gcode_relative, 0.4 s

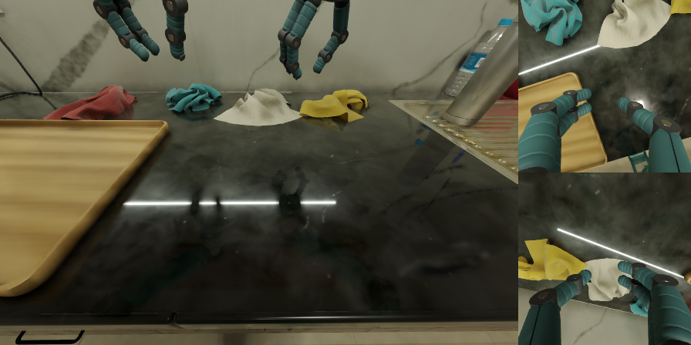R 556 -88 986, 20 9 -98, -44 90 0, 37, tips 0 -28 145, 12 26 146, -12 27 147. L 497 142 1021, 18 -7 -98, -36 -93 0, 38, tips 0 28 145, 12 -27 146, -12 -27 146. Base. Head 0 42. Camera 192 0 1052, 74 0 -67, 0 -100 0

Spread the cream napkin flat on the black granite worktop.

T1 G91 G1 X26.8 Y1.8 Z-23.6 A1.2 B0.2 C3.1 S37.2
T2 G91 G1 X40.9 Y-21.5 Z-27.6 A0.3 B-1.8 C-2.3 S38.0
